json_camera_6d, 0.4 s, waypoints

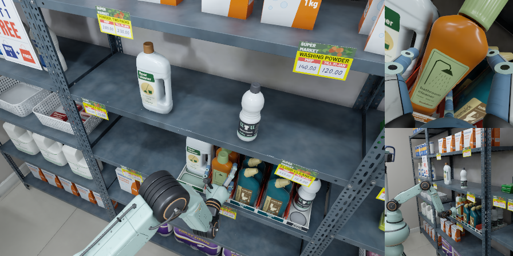R 134 188 1152, 35 -65 67, 94 25 -25, 126, tips 0 -71 147, 62 35 146, -61 36 147. Base. Camera 1071, 0 -72 -69
{"arm": {"position": [0.134, 0.188, 1.152], "rotation": [0.007, -0.718, -0.696, 0.937, 0.248, -0.247], "gripper": 0.126, "thumb": [0.000, -0.071, 0.147], "index": [0.062, 0.035, 0.146], "middle": [-0.061, 0.036, 0.147]}, "base": [0.000, 0.000, 0.000]}

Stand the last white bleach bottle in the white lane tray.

{"arm": {"position": [0.133, 0.192, 1.144], "rotation": [0.008, -0.714, -0.700, 0.933, 0.257, -0.250], "gripper": 0.127, "thumb": [0.000, -0.072, 0.147], "index": [0.062, 0.036, 0.146], "middle": [-0.061, 0.036, 0.147]}, "base": [0.000, 0.000, 0.000]}
